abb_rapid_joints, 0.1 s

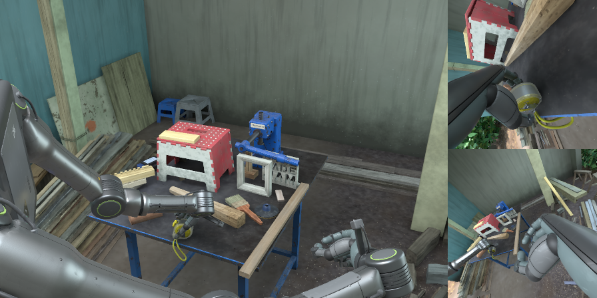R joints 51 17 48 79 -85 1, 754 -100 1102, -51 73 -46, 85 51 -13, 9, tips 21 37 128, 21 75 129, 8 52 89, -12 48 79, -26 47 71. L joints 26 16 48 -31 -88 59, 552 542 756, -53 22 -82, -39 -92 0, 64, tips 18 -15 148, 28 -96 149, 8 -97 149, -12 -48 79, -25 -47 71. Torso joints 897. Camera 281 -849 1796, 28 85 -45, 95 -32 -2
T_ROB_R: MoveAbsJ [50.6,16.6,48.4,79.4,-85.0,0.8], vmax, fine, tool0;
T_ROB_R: g_MoveTo 9.2;
T_ROB_R: Set_thumb [20.8,36.6,127.6];
T_ROB_R: Set_index [20.9,75.1,129.4];
T_ROB_R: Set_middle [7.5,51.9,88.6];
T_ROB_R: Set_ring [-11.9,48.1,78.8];
T_ROB_R: Set_little [-25.7,46.7,71.3];
T_ROB_L: MoveAbsJ [26.4,15.8,48.1,-31.4,-87.6,58.7], vmax, fine, tool0;
T_ROB_L: g_MoveTo 63.9;
T_ROB_L: Set_thumb [18.1,-15.0,148.2];
T_ROB_L: Set_index [28.0,-96.2,149.1];
T_ROB_L: Set_middle [7.5,-97.1,148.9];
T_ROB_L: Set_ring [-11.6,-47.9,78.8];
T_ROB_L: Set_little [-24.9,-46.6,71.0];
Set_torso [896.8];

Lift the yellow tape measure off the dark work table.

T_ROB_R: g_MoveTo 9.4;
T_ROB_R: Set_index [20.6,75.2,129.4];
T_ROB_R: Set_middle [8.2,52.0,88.3];
T_ROB_R: Set_ring [-11.9,48.2,78.7];
T_ROB_R: Set_little [-24.9,46.7,71.0];
T_ROB_L: g_MoveTo 54.8;
T_ROB_L: Set_thumb [18.1,-19.1,148.2];
T_ROB_L: Set_index [28.0,-91.1,149.1];
T_ROB_L: Set_middle [7.6,-92.6,148.9];
T_ROB_L: Set_little [-24.5,-46.6,71.1];
